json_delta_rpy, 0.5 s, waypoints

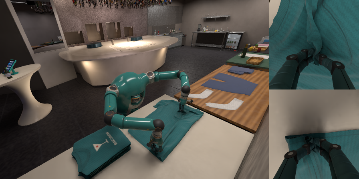R 598 -226 25, -6 0 -100, -100 -5 6, 0, tips 0 -7 145, 12 5 147, -12 5 147. L 484 255 30, -6 1 -100, 60 -80 -5, 0, tips 0 10 146, 12 -6 147, -12 -5 148. Base. Camera 948 -631 788, -70 53 -48, 63 77 -6

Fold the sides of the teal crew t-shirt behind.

{"right": {"position": {"x": -0.2, "y": -0.1, "z": -0.8}, "grip": 0.25, "thumb": {"thumb_x": 0.0, "thumb_y": -17.0, "thumb_z": -0.5}, "index": {"index_x": 0.0, "index_y": 19.0, "index_z": -0.6}, "middle": {"middle_x": 0.0, "middle_y": 20.0, "middle_z": -0.9}}, "left": {"position": {"x": -0.1, "y": -0.5, "z": 0.4}, "rotation": {"roll": -0.2, "pitch": -0.3, "yaw": 0.0}, "grip": 0.26, "thumb": {"thumb_x": 0.0, "thumb_y": 15.1, "thumb_z": -0.2}, "index": {"index_x": 0.0, "index_y": -17.9, "index_z": -0.1}, "middle": {"middle_x": 0.0, "middle_y": -18.6, "middle_z": -0.3}}}
